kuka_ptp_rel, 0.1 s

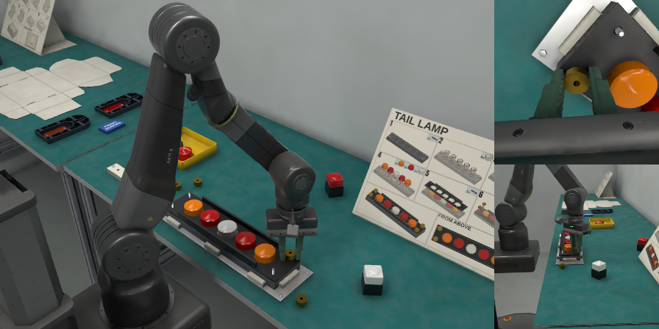R joints 21 29 112 0 39 114, 368 -187 57, 0 0 -100, -71 71 0, 25. Torso joints 410. Base. Camera -335 -735 902, 60 58 -55, 69 -73 -2

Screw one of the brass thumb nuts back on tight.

PTP_REL {A1 0.03, A2 -0.04, A3 0.07, A4 0.07, A5 -0.14, A6 11.41}
GRIP(0.5)
